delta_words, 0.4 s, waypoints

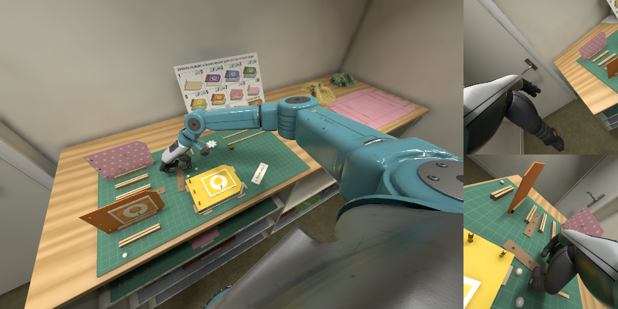R -198 496 376, 0 100 0, -96 0 -27, 14, tips 17 27 107, 17 68 107, 6 44 74. L -504 159 -102, 0 100 0, 60 0 -80, 96, tips 15 12 123, 21 -106 124, 4 -106 125. Base. Head -37 47. Camera 522, 0 73 68, 100 0 0

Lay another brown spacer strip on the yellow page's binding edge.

R right 1 down 23 tipaway 0 close 1t500499500i500500500m500500500 L right 0 B500500500
